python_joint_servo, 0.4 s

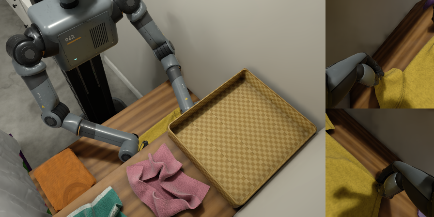R joints 22 13 -38 73 -3 -53 47, 624 -96 797, 1 0 -100, 100 1 1, 0, tips 18 43 120, 25 59 124, 6 60 124, -13 57 121. L joints 26 23 -25 73 28 -46 3, 685 194 850, 10 -1 -100, -93 36 -9, 0, tips 17 -52 118, 24 -56 124, 6 -54 123, -13 -50 121. Torso joints 750. Base. Camera 875 -259 2010, -37 33 -87, 64 77 2
right.servo_j([0.382, 0.231, -0.663, 1.266, -0.048, -0.923, 0.814])
right.gripper.move(0.000)
right.move_thumb(0.018, 0.043, 0.120)
right.move_index(0.025, 0.059, 0.124)
right.move_middle(0.006, 0.060, 0.124)
right.move_ring(-0.013, 0.057, 0.121)
left.servo_j([0.462, 0.398, -0.442, 1.275, 0.495, -0.807, 0.047])
left.gripper.move(0.000)
left.move_thumb(0.017, -0.052, 0.118)
left.move_index(0.024, -0.056, 0.124)
left.move_middle(0.006, -0.054, 0.123)
left.move_ring(-0.013, -0.050, 0.121)
torso.move(0.750)
base.move(0.000, 0.000, 0.000)

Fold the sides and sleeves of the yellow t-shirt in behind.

right.servo_j([0.372, 0.234, -0.663, 1.278, -0.051, -0.927, 0.815])
right.move_thumb(0.020, 0.061, 0.111)
right.move_index(0.024, 0.045, 0.118)
right.move_middle(0.006, 0.052, 0.121)
right.move_ring(-0.014, 0.056, 0.121)
left.servo_j([0.463, 0.398, -0.442, 1.274, 0.495, -0.807, 0.047])
left.move_thumb(0.022, -0.074, 0.105)
left.move_index(0.022, -0.035, 0.114)
left.move_middle(0.006, -0.044, 0.119)
